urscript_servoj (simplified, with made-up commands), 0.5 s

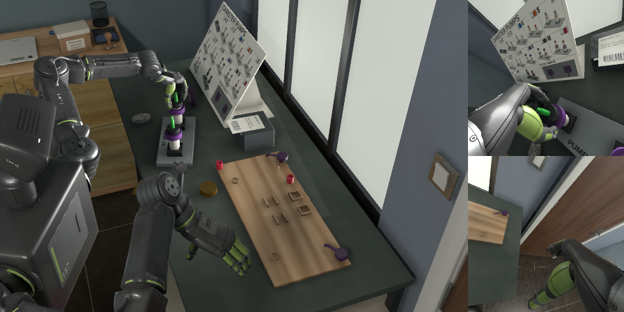R joints 107 19 -76 111 -106 103 -93, 426 -2 281, 0 0 -100, 100 0 0, 96, tips 15 -12 123, 21 106 124, 4 106 125, -13 107 122, -28 104 102. L joints 70 127 -85 91 79 -48 39, 148 764 127, -1 0 -100, -41 -91 0, 50, tips 15 -14 124, 22 -79 126, 4 -79 125, -12 -79 122, -28 -82 110. Torso joints 416. Base. Camera 565 -705 1183, -11 75 -65, 99 15 0
right: servoj([1.8653, 0.3331, -1.3265, 1.9290, -1.8436, 1.7973, -1.6174])
right: rq_move(0)
right: set_thumb([0.015, -0.012, 0.123])
right: set_index([0.021, 0.106, 0.124])
right: set_middle([0.004, 0.106, 0.125])
right: set_ring([-0.013, 0.107, 0.122])
right: set_little([-0.028, 0.104, 0.102])
left: servoj([1.2164, 2.2232, -1.4822, 1.5871, 1.3784, -0.8376, 0.6877])
left: rq_move(123)
left: set_thumb([0.015, -0.014, 0.124])
left: set_index([0.022, -0.079, 0.126])
left: set_middle([0.004, -0.079, 0.125])
left: set_ring([-0.012, -0.079, 0.122])
left: set_little([-0.028, -0.082, 0.110])
set_torso([0.416])
set_base([0.000, 0.000, 0.0000])

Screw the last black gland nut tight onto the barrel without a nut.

right: servoj([1.8661, 0.3325, -1.3257, 1.9278, -1.8426, 1.7977, -1.6181])
left: servoj([1.0506, 2.0022, -1.3023, 1.5208, 1.1348, -1.4577, 1.7422])
left: rq_move(122)
left: set_thumb([0.015, -0.015, 0.124])
left: set_ring([-0.012, -0.080, 0.122])
left: set_little([-0.027, -0.082, 0.110])
set_base([0.000, 0.000, 0.0003])
